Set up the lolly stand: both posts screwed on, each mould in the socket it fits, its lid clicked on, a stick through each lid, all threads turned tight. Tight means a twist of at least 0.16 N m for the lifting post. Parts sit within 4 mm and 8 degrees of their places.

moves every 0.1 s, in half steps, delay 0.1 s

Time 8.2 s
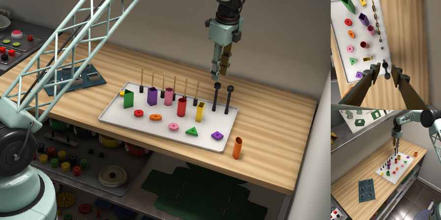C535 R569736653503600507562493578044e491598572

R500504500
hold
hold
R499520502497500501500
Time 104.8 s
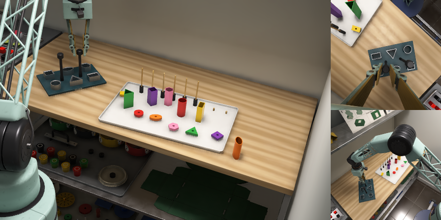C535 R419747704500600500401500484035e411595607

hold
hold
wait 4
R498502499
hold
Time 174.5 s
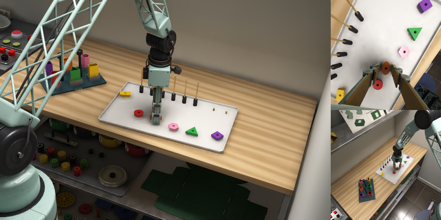C535 R507776631500600500502500400045e471590581

hold
R500500500500500500460
R500498500500500500460
R500500500500500500460
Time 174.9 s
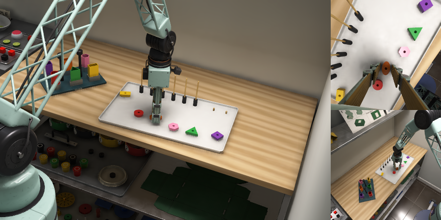C535 R507776631500600500502500400045e471590581

hold
R500500500500500500465
hold
hold
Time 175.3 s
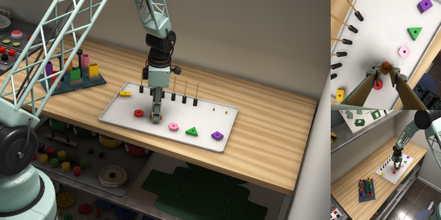C535 R507776631500600500502500400030e471590581

hold
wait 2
R499474502
R494446504
R475424517500496500500
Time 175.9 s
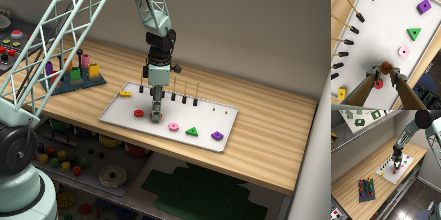C535 R506772631500600500502500400030e470589580

R454426536499492502500
R432436552497488501500
R423450561499488502500
R417462565499488502500
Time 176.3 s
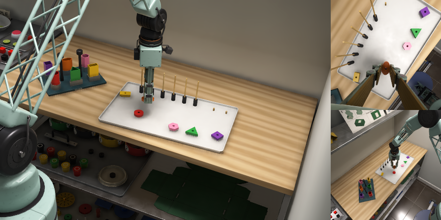C535 R495757640501600500508500400030e459580577

R415466564501488503500
R414468566501488503500
R415470564501488503500
R416472567503486504500
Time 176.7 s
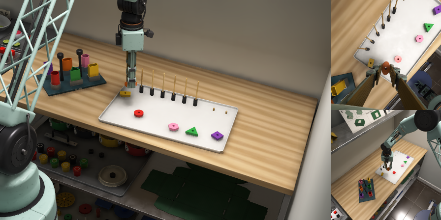C535 R477749653502600499517499401030e445578581

R414472566503486504500
R416472567501488503500
R414472566501488503500
R414474566501488503500
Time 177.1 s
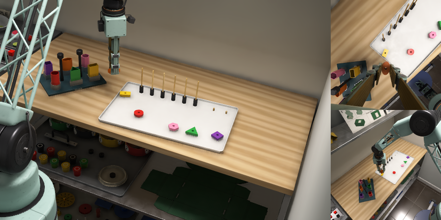C535 R458743668501600499526499404030e434578585

R415474564503488504500
R416476567503488504500
R414476566501488503500
R412478565502488501500
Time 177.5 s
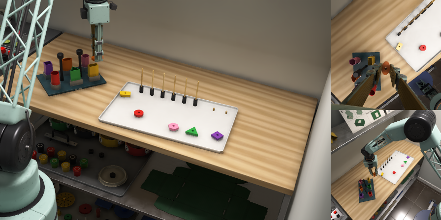C535 R439737682501600499535499406030e423579590

R414482566504488502500
R414488566504488502500
R416498567501488503500
R420512562501488503500
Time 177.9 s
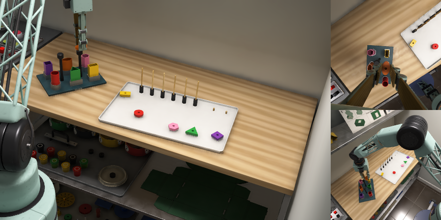C535 R420733696501600499544499410030e412584596

R431526554503492504500
R446540541505496503500
R461548531
R478548518504500502500
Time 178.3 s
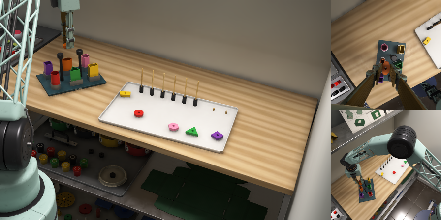C535 R406739706501600499548499412030e404593605

R489544510
R496532505
R499522502
hold
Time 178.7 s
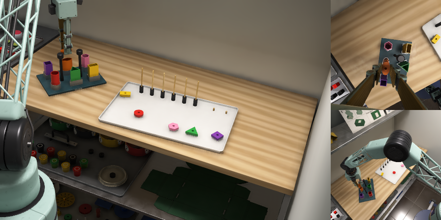C535 R403748709500600500548500412030e403598610

R501502498
hold
hold
R500510500500498500500
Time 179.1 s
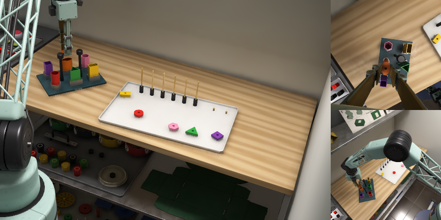C535 R404748709500600500548500412030e403598610

R500520500
R500524500
R500522500
R500522500
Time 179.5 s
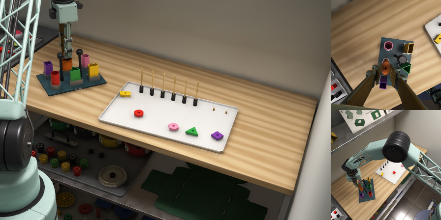C535 R404752708500600500549500413030e403600611

R500524500
R500522500
R500520500
R500520500
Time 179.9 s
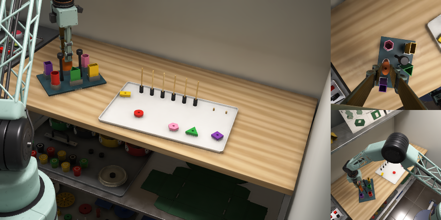C535 R404757709500600500549500413030e403602613

R500524500
R500526500
hold
hold
hold
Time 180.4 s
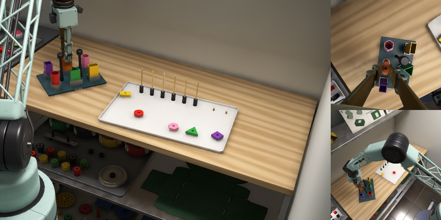C535 R404757709500600501549501413030e403602613

R498510499
R498496499
R500480500
R500466500
R500466500
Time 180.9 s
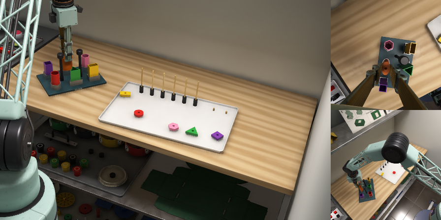C535 R404755709500600501549500413030e403601613

R500476500
R500484500
R500488500
hold
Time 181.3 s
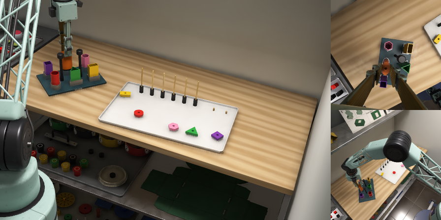C535 R403749709500600501549500413030e403598610

hold
hold
hold
hold
R500512500
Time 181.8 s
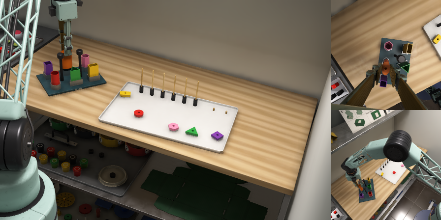C535 R404749709500600500549500413030e403598610

R500524500
R500532500
R500528500
R500526500
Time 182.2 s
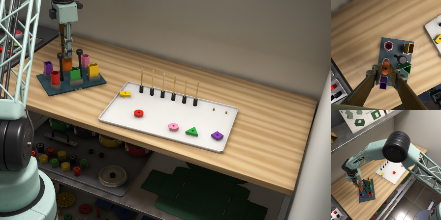C535 R404753709500600500549500413030e403600612

R500518500
hold
hold
hold
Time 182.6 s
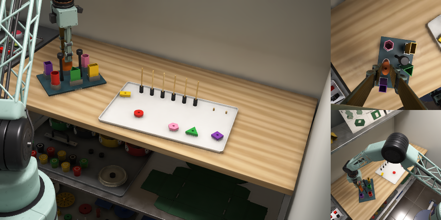C535 R404757709500600500549500413030e403602613

R500500500500500500511
hold
hold
hold
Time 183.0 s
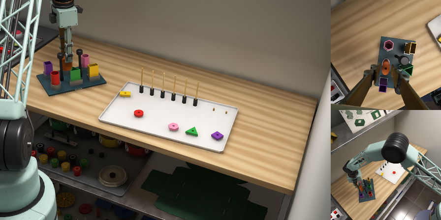C535 R404757708500600501549500413041e403602613

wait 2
R501476498
R505448494
R521424479
R538420465498500499515
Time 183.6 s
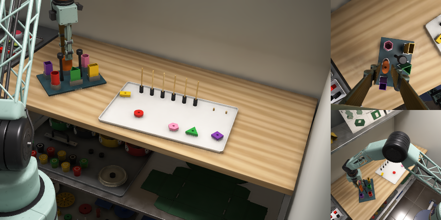C535 R404751708500600501549501413041e403599611

R555428448
R569444437498504499500
R579468431499508497500
R584486429498512495500
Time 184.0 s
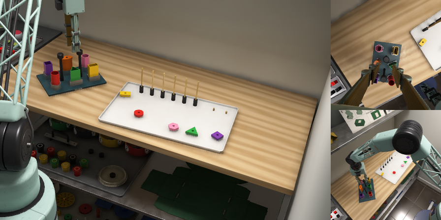C535 R415736698501600501548501412056e409586599

R584504429496512494500
R586514430496512494500
R584518429499512493500
R584520429499512493500
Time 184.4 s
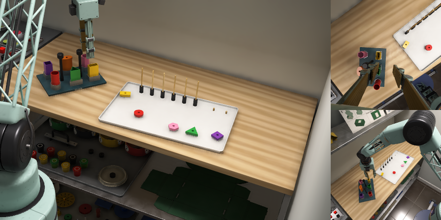C535 R433736683503600502540500408056e417578589

R584522429497514492500
R584526429497514492500
R582528428500512491500
R582526428500512491500
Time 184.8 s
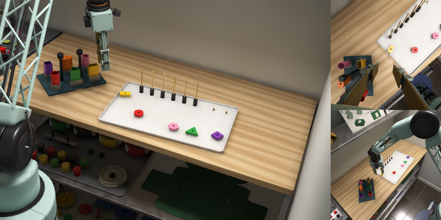C535 R452740667507600502531500405056e425574583

R581528430500512491500
R583534431499512493500
R580538432499514493500
R577544434500514491500
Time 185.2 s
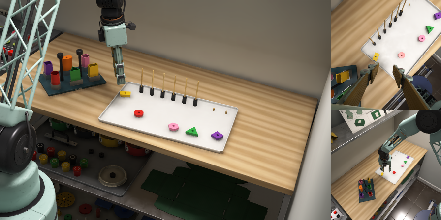C535 R470746652512599503523500403056e434572578

R567552441500512491500
R559556450499510493500
R543556465499508493500
R525552479
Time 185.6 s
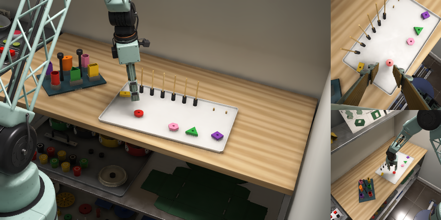C535 R485757639516599503514501401056e444575578

R511542490
R505530498
R500514500
hold
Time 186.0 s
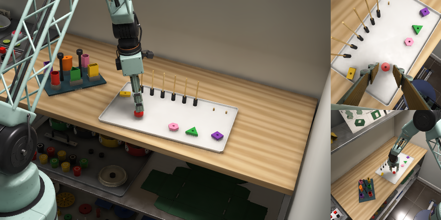C535 R488766636517598502512500401056e448580582

R500500500
hold
hold
hold
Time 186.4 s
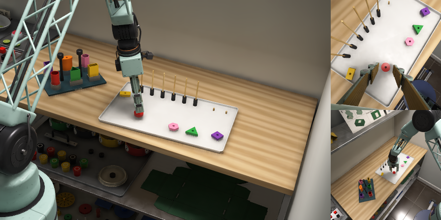C535 R488767636518598502512500401056e448580583

R500514500
R500528500
R500536500
R500534500
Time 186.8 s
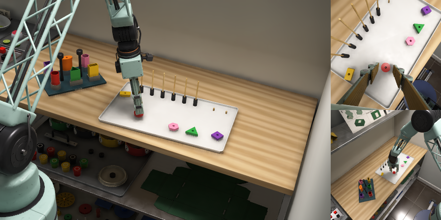C535 R488770636518598502512500401056e449582585

R500524500
R500514500
hold
R500502500
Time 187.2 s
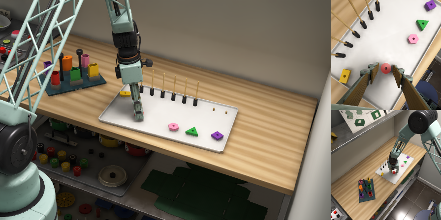C535 R488775636518598502512500401056e451586588

hold
R500500500502500501460
R500500500500500500460
R500500500500500500460
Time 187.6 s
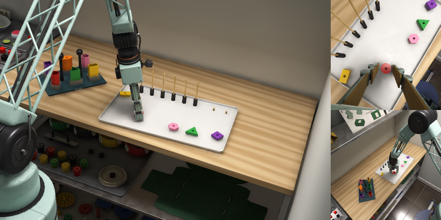C535 R488776636518598502512500401056e451586588

R499502502500500500460
R500500500500500500460
hold
hold
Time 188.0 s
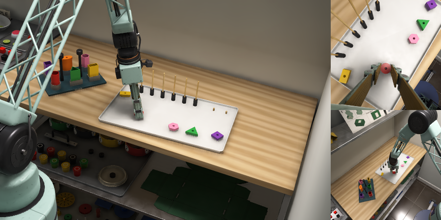C535 R488776636518598502512500401038e451586588

hold
R498476499
R493452501
R471434511499492502500
R449432525499482502500
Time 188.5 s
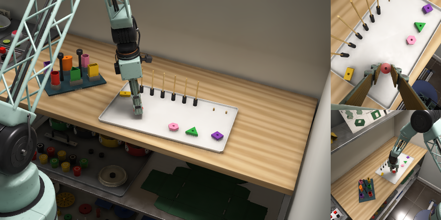C535 R487769637518598503513501401038e449583585

R428438531497474501500
R417448536498470504500
R411460540498468504500
R409464539500468504500
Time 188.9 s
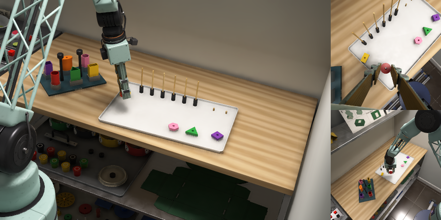C535 R471756644517598505532499405038e437574579

R409466539500468504500
R409468539500468504500
R407472543500468504500
R405476542500468504500
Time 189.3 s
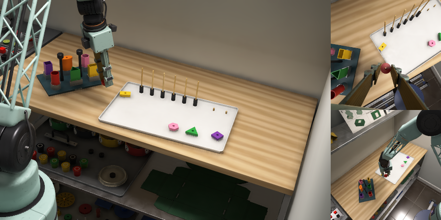C535 R451748652515599508554499416038e424570577

R405480542500466504500
R404482541503466504500
R405482542503468504500
R405484542501468503500
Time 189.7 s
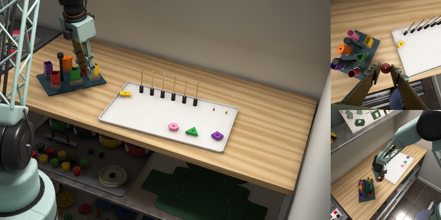C535 R430743661512599512573499432038e413568577

R405488542501468503500
R406494545504468502500
R415502540504470502500
R423510537504474502500
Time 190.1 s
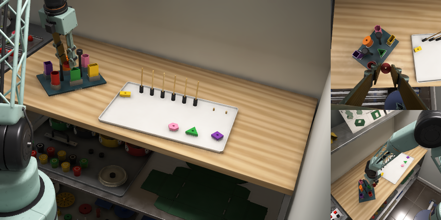C535 R410741670510598515587498451038e403569579

R439522531503484504500
R453532525503492504500
R472536518
R484536510
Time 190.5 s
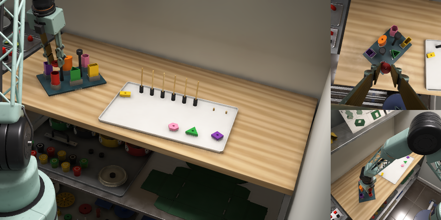C535 R397746676508598516592499460038e396573584

R494528504
R497520501
hold
hold
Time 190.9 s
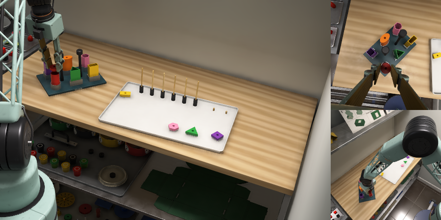C535 R396751677507598517592500461038e395576588

hold
hold
R502510501
R500520500
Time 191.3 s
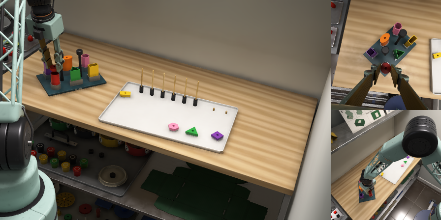C535 R396751677507598517592500461038e395576588

R500524500
R500520500
R500520500
R500520500
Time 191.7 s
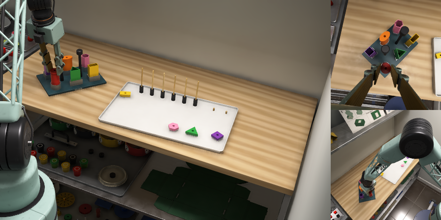C535 R396756677507598517592500461038e395579591

R500520500
R500524500
R501526498
hold
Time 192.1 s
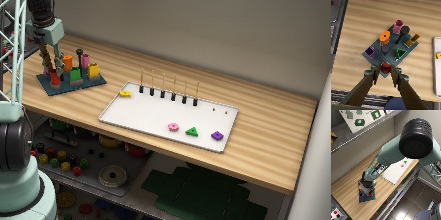C535 R396757677507598518592500461039e394579592

hold
hold
R501506498
R501492498
